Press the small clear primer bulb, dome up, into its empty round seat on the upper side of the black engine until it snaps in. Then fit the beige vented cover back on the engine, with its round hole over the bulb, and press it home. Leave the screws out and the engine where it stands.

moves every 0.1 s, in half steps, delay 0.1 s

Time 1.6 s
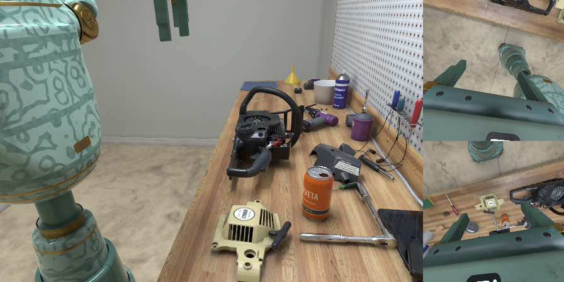C524 R479508403499600500521500598110e439458343 L465505498500600500480500402110e403447533

hold
R500504500 L500504500
R500516500e500514500 L500516500e503516501
R500530500e502528499 L502532499e505532497
R500544500e503540498 L506546498501500502500e508542497
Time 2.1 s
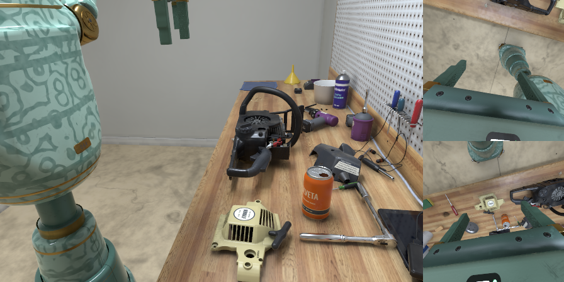C524 R479512403499600500520500598110e439461343 L465509498500600500480500402110e403451533

R502552499e507546496 L508556497e514546500
R501552497e507544496 L506556498499500503500e514546500
R500544500e505542497 L504550500499500503500e513542499
R498538501e505540497 L504544500e512540497
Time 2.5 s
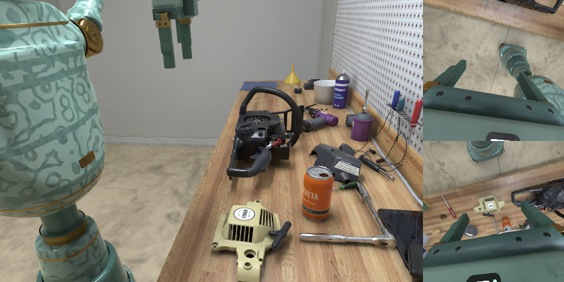C524 R480523403499600500521500598110e441471342 L467521498498600500480500402110e406460533

R498538501e505538497 L505544497501500502500e512540497
R499540498e505540497 L505546497e514542496
R499540498e505540497 L506546498500500504500e514542496
R498542501e507542496 L507548500e515544497
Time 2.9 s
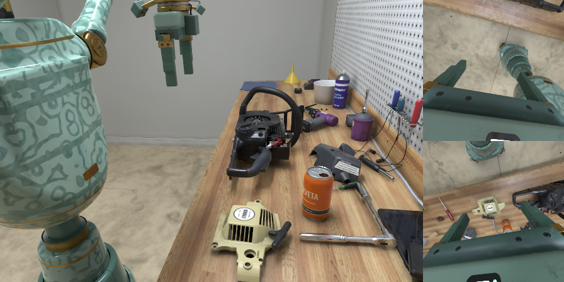C524 R479531403499600500521500598110e442479341 L468531498496600501480500402110e409469533

R498540501e507540496 L508548497501500502500e515542497
R497532499e505536497 L506540498501500502500e511538495
R497516499e502524499 L502522499e503528493
hold
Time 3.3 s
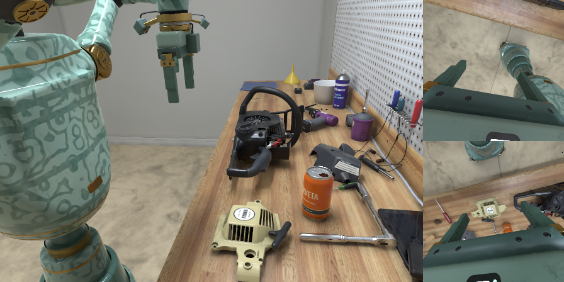C524 R479538403499600500521500598110e443487341 L470539497494600501480500402110e411477532

hold
hold
L500502500
hold
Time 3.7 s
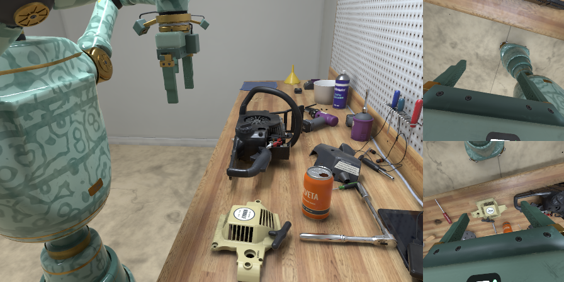C524 R479538403499600500520500598110e443487341 L470539497494600501480500402110e411477532

R499506491500504500494 L507510503499500498492
R494514475499514498500 L517530508497502492500
R492522458498524497490 L531552516496506486485
R491530442496530498500 L545570521495506482500
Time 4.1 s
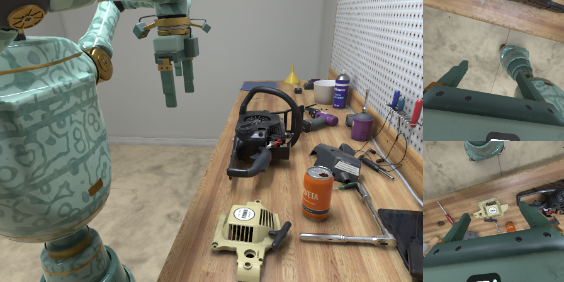C524 R478541398500600499530500595094e442487336 L473545499499600500478500402087e413483536

R489536431496536498490 L552580526493506478486
R488538429495538496500 L555584526493508478500
R488538429495538496490 L555584526495508477486
R488538429495538496500 L555584526494508475500
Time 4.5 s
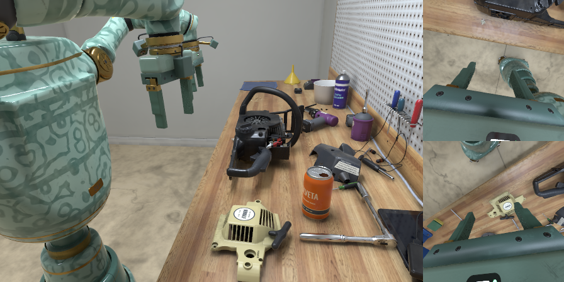C524 R476549383502600496554502584074e439491323 L485563505513599495473499404059e417500545

R487536428496538498489 L556584524494508475487
R487536428496538498500 L556584524495508477500
R488538429495538496490 L555582526495508477486
R488538429495538496500 L554582525493508478500
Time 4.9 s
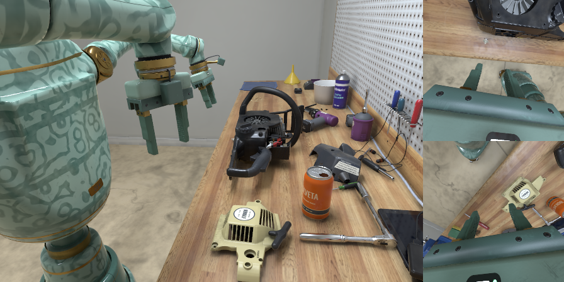C524 R474557368503600492576503565053e434495311 L497581511529595489467499406032e419514549

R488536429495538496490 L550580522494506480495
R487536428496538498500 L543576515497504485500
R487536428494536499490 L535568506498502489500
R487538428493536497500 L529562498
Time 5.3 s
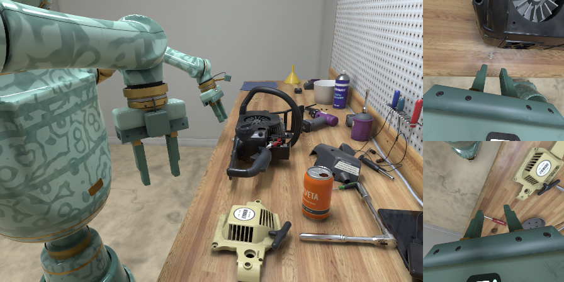C524 R471565353503599488591502542033e427499302 L506597514538591484463499407027e423525549

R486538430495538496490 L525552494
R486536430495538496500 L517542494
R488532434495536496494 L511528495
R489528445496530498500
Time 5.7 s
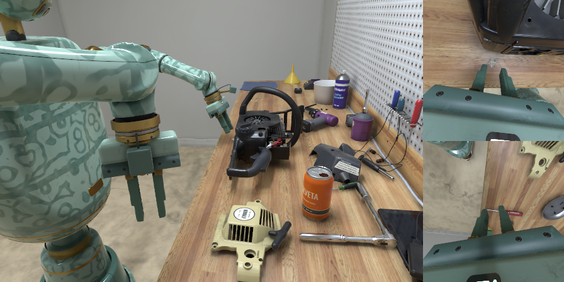C524 R469573338502599484599501515017e420504294 L511607513539591484463500407027e427534548

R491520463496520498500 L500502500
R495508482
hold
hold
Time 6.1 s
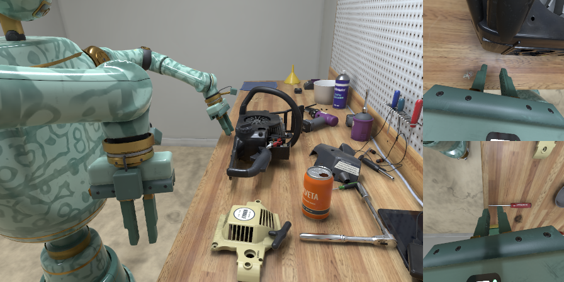C524 R467575333501598483600500506017e418506292 L511607513539591484463500407027e427535548

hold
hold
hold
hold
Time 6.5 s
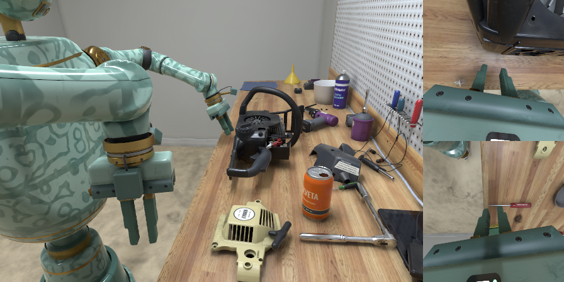C524 R468575333501598482600500506017e418506292 L511607513539591484463500407027e427535548

hold
L499500506503508501500
L499500510507516503500
L497500514512524504500
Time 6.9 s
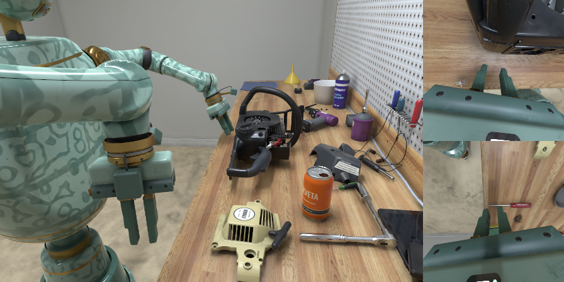C524 R468575333501598482600500506017e418506292 L511607514537592484458501409027e427535548

L496500517513528506500
L496500519513530506500
L497500518515532505500
L496500519516532506500
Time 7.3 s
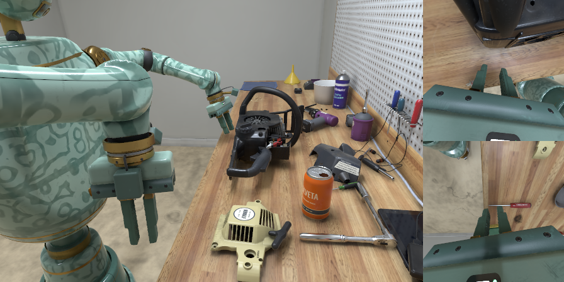C524 R468575333501598482600500506017e418506292 L510607517530594486439508421027e428537548

L496500519516532506500
L496500519514532507500
L497498518513532506500
L499498520513530506500
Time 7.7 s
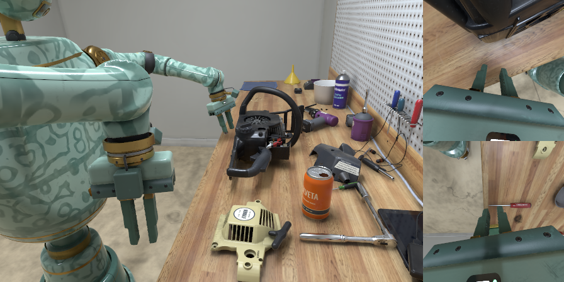C524 R468575333501598482600500506017e418506292 L509607521522597490421512439027e430539547

L496500519512532507500
L496500519510532508500
L496498519510532508500
L496500519508534509500
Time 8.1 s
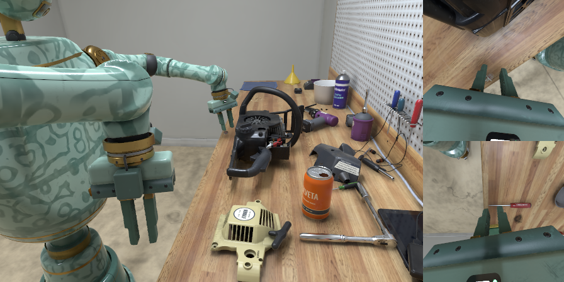C524 R468575333501598482600500506017e418506292 L509607526515599493409511461027e431541546

L496500519508534509500
L496500519508532509500
L496500519508532509500
L496498519508532509500
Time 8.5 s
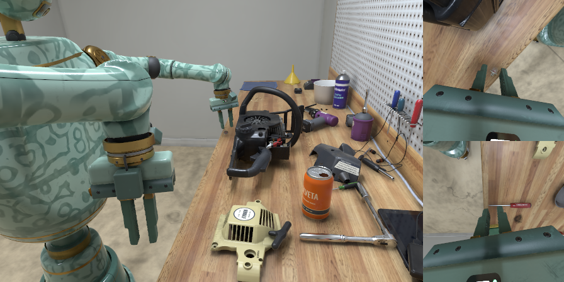C524 R468575333501598482600500506017e418506292 L508607530506600495401506485027e434544544

L496498519508532509500
L498498516507528507500
L498500511505522504500
L497500507504512502500
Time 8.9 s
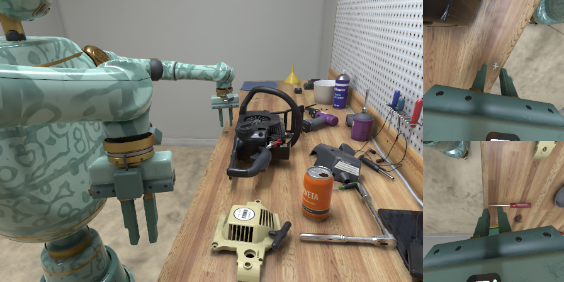C524 R468575333501598482600500506017e418506292 L507607533500600499400500506027e436546543

hold
hold
L499510498
L497522495
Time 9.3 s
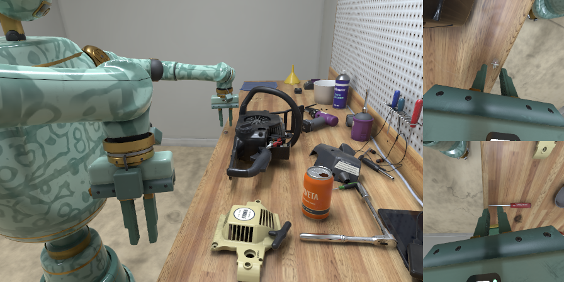C524 R468575333501598482600500506017e418506292 L507607533500600500400500508027e436546543

L496534493500502500500
L495536492
L496532493
L498524497
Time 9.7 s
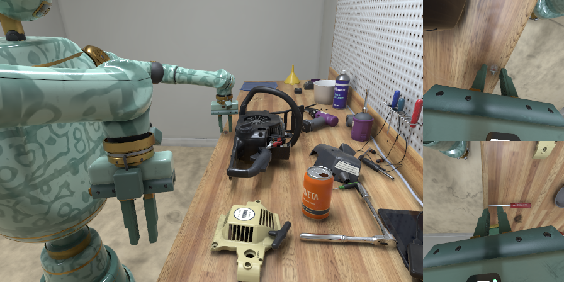C524 R468575333501598482600500506017e418506292 L506615532500600500400500509027e436549542

L498518501
L500512500
hold
hold
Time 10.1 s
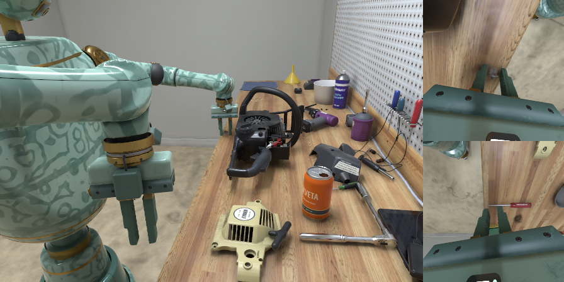C524 R467575333501598482600500506017e418506292 L506617532500600500400500509027e437550541

R501500502
L500506500499500498500
hold
hold
L500506500500500500497
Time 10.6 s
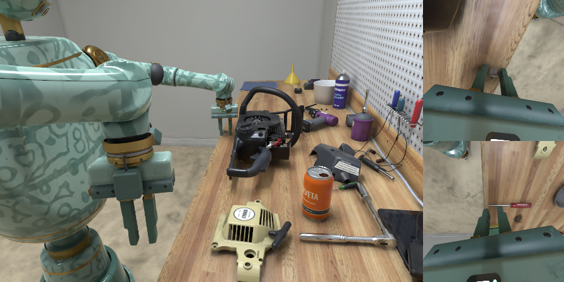C524 R467575333501598482600500506017e418506292 L506617532500600500400500509027e436550542

hold
L503506501499500498497
hold
L502506499499500498497
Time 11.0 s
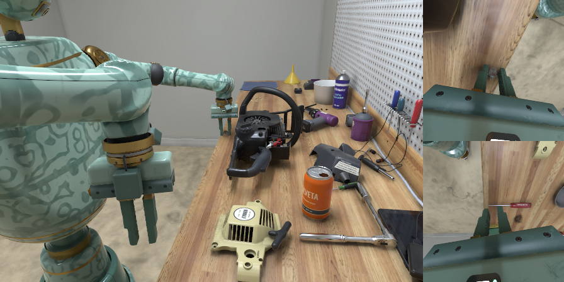C524 R467575333501598482600500506017e418506292 L506617532500600500400500509022e436550542

hold
L503506501499500498497
hold
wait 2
R501500502500510500500 L503496498
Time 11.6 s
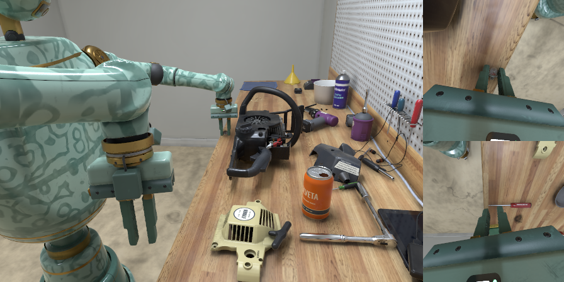C524 R467575333501598482600500506017e418506292 L506617532500600500400500509019e436550542

R502502503498520501500 L504482495498500494500
R502504503499528503500 L505466485495494482497
R498504501499534503500 L502458466493488471500
R498504501497536502500 L497464436492482472500
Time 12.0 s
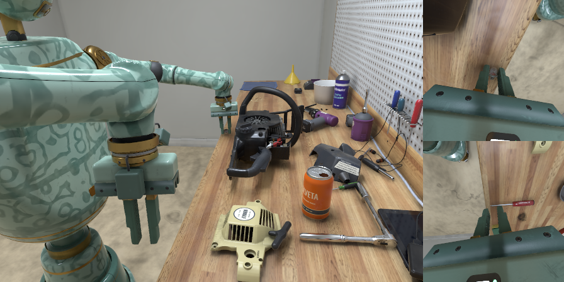C524 R468576334497598482600501490017e420507293 L507612530508600499400508506019e432544545

R499506503497536502500 L493476407490476480500
R502506503497536502500 L491486394489470486500
R502506503498536501500 L489490391489468490500
R499506503498536501500 L485494391488466496500
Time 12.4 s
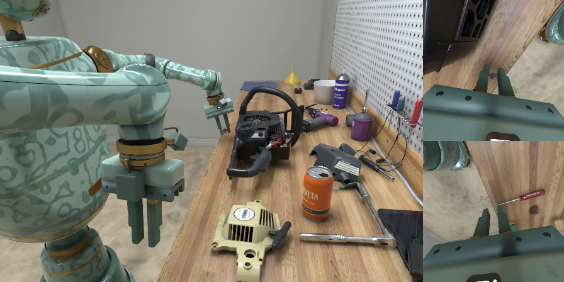C524 R468577334490598481593502464017e424508295 L505608510523597496403522486019e431543546

R499506503498536501500 L483496392488464500500
R502504503497536502500 L483498392488462500500
R500504504498536504500 L485498391488462500500
R500506504498536501500 L482498390489462502500
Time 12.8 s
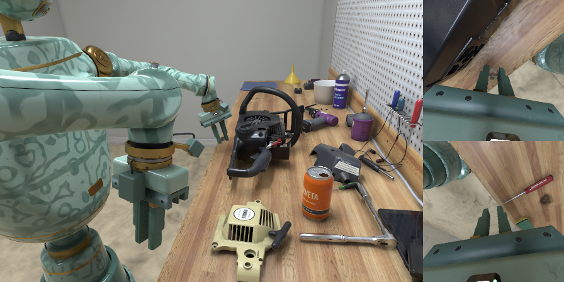C524 R468578335484597483580503440017e426510296 L502608487525597495411521460019e438554539

R500506504498536501500 L482496390489462505500
R500506504497536502500 L479498390490462506500
R500506504497536502500 L477500391491462508500
R500504504498536501500 L476500389491462508500
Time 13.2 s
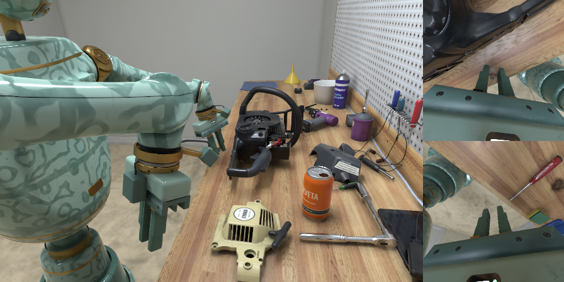C524 R469580336478597486561503421017e428512297 L498608464523597496425515436019e450564525

R500504504499536503500 L476498389492462510500
R500506504498536501500 L475498390493462512500
R500506504497536502500 L473498391493462512500
R500506504497536502500 L473500391493464512500
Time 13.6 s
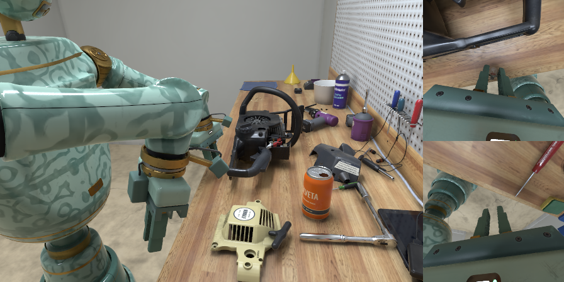C524 R469581337474596491538502408017e429514297 L493608441518598497445508417019e463568506

R502504506498536501500 L473500391493464512500e541504400
R502504506498536501500 L472500394496464512500e533500400
R500504504499536503500 L473500399497462514500e529494401
R500504504498532501500 L475502402498462516500e521490403
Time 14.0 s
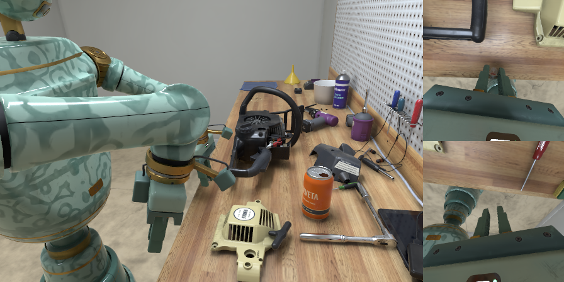C524 R470582338470595497512501401017e429517297 L488608418511599499469502405019e471567485

R502504503498524501500 L475504406500464514500e512492404
R501502502498512501500 L476512415499470513500
R498500501500504500500 L482522431498476511500
L490532462498484508500
